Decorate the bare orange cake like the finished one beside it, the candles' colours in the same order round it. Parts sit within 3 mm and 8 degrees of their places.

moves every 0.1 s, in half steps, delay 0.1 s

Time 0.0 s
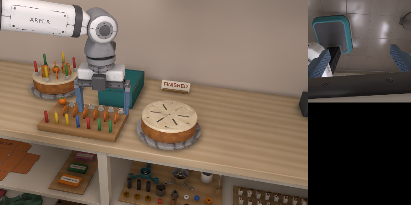C531 R472614426500600500600500494110e389543385

hold
B503500497
B511500488
B522499474
B533499459
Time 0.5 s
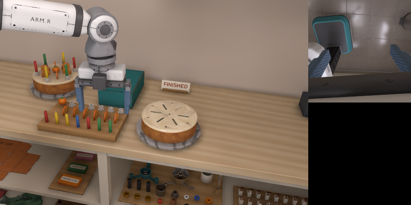C531 R473613428501600500600499492110e390543389

R502502501 B542499446
R501500498 B548498435
B552497424
B553497421
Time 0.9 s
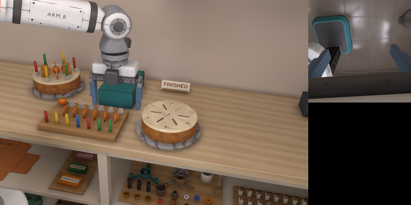C531 R483614435501600500598499481110e395543406

B551496421
B545495425
B537495435
B527494451
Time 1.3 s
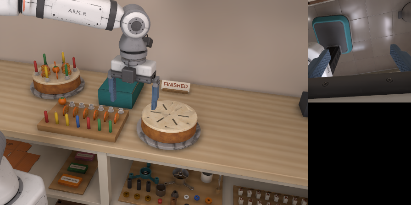C531 R493614436501600500594499465110e402543421

B516492473
R500500500
R497498500
hold
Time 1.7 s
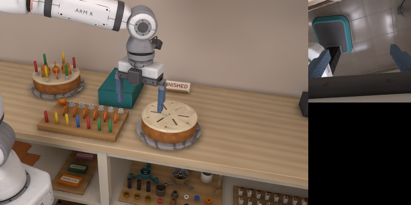C531 R495614434501600500592500460110e404543424

hold
hold
hold
hold
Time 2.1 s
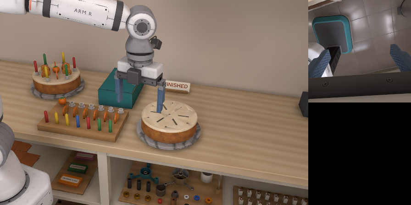C531 R495614434501600500592499460110e403543424

R500500500
hold
hold
R496508519500504500460 B500500500
R490518540500506500460
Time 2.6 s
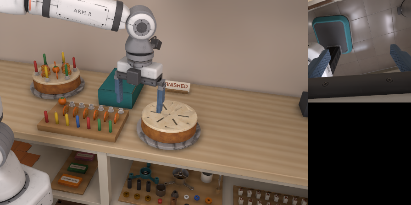C531 R495614434501600500592499460110e403543424

R483534570500510500460
R479544592500516500460
R478550606500518500460
R476550605500518500460
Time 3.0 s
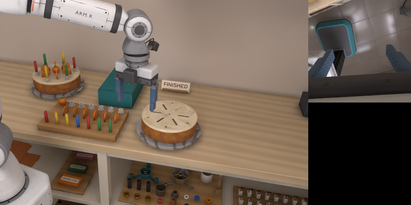C531 R491621449501600500588499452086e404543426

R475552604502518501460
R475554606502518501460
R476554605500518500500
R476554605500518500500
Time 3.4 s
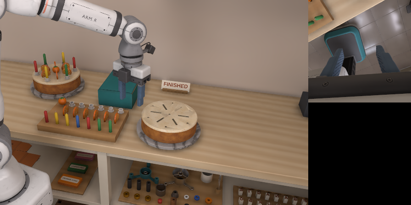C531 R487631471500600500581499442050e409544432

R475554604502518501500
R475554604502518501500
R476556602500518500500
R478558603501518498500
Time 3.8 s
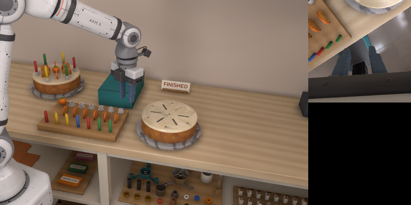C531 R482642491500600499573500432033e415547442

R479560602503518500500
R477560600502518501500
R478564599502518501500
R479566594500518500500
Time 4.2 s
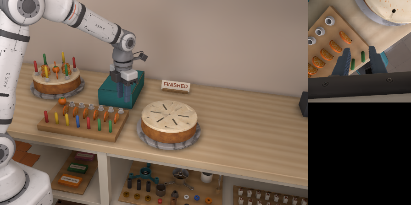C531 R477654512500600499564500423033e421553456

R482566577501516498500
R486560559503512500500
R493548532503508500500
R499534512
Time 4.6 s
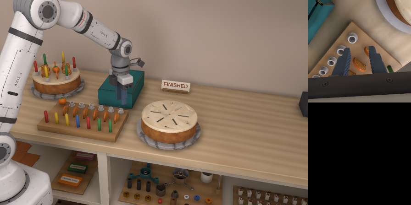C531 R474667527500600500556500417033e425559466

R500518500
hold
hold
hold
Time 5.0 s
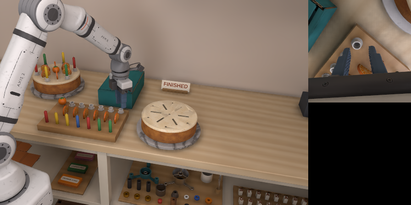C531 R474671527500600500555500416033e426560467

R499506504
R497516510500502500500
R498524509
R499526504
R500526500
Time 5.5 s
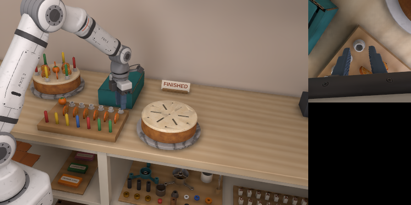C531 R474674529500600500554500416033e427562470

R498524499
R500518500
R500510500
R500504500
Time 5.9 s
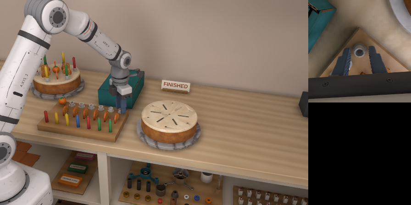C531 R474678529500600500554500416033e428563471

hold
hold
R500498500500500500467
hold
hold
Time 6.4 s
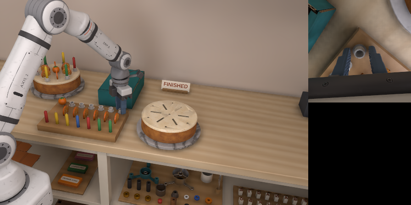C531 R474679529500600500554500416027e428563471

hold
hold
hold
R500490500
R500472500
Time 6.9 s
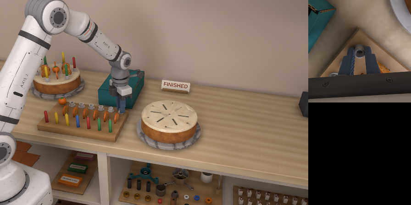C531 R474679529500600500554500416018e428563471

R501450498
R504438498
R524434495
R556438489
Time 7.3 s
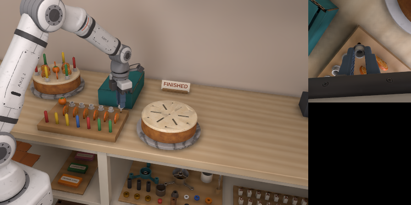C531 R474669529500600500554500416018e426560467

R586446482
R603456480
R607464480
R608470479500498500500
